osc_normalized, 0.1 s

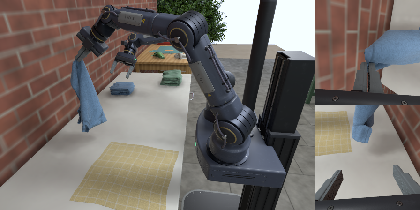R 612 -229 1097, 26 68 -68, 96 -19 18, 90. L 670 47 1256, 74 -1 -67, -67 0 -74, 3. Base. Camera 210 813 1457, 16 -87 -46, -99 -17 -3

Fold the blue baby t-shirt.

[0.000, 0.000, 0.000, 0.000, 0.000, 0.000, -0.63, 0.000, 0.000, 0.000, 0.000, 0.000, 0.000, 0.99, 0.000, 0.000, 0.000]
